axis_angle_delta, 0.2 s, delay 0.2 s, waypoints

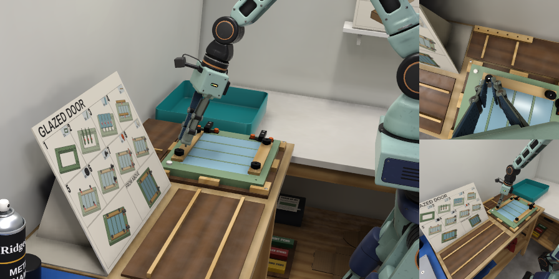R 562 24 932, 26 13 -96, 49 -87 1, 13. Base. Camera 198 1592 1534, 18 -92 -35, -97 -22 9

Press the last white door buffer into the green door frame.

position: -9.3 2.7 -0.1; rotation: 0.01 0.03 1.00 15.1; gripper: 0.9
base: 0.0 0.0 0.0
